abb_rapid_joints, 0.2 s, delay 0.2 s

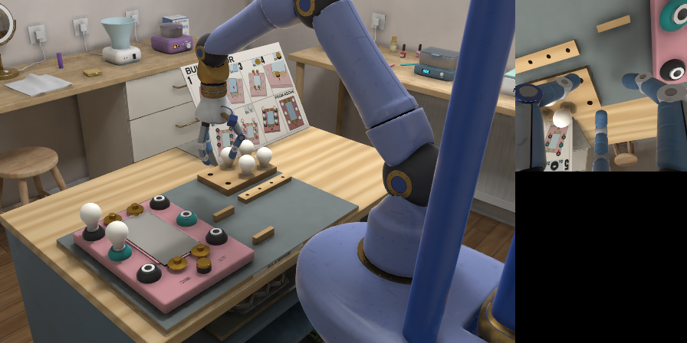R joints 3 38 2 86 -2 59 -44, 557 -14 145, -1 0 -100, 72 70 -1, 59, tips 0 -37 147, 32 18 146, -33 19 147. Torso joints 571. Base. Camera -315 753 696, 61 -64 -46, -72 -69 1
MoveAbsJ [3.1,37.6,2.4,85.5,-1.7,58.7,-44.4], vmax, fine, tool0;
g_MoveTo 59.0;
Set_thumb [0.0,-37.3,146.6];
Set_index [32.5,18.4,146.4];
Set_middle [-32.7,19.2,146.8];
Set_torso [571.1];
Set_base [0.0,0.0,0.0];

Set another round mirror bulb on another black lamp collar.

MoveAbsJ [17.1,42.2,11.7,79.6,-9.4,61.1,-94.1], vmax, fine, tool0;
g_MoveTo 59.7;
Set_thumb [0.0,-37.4,146.6];
Set_index [33.1,18.7,146.4];
Set_middle [-32.7,19.3,146.8];
Set_base [0.1,0.1,0.0];
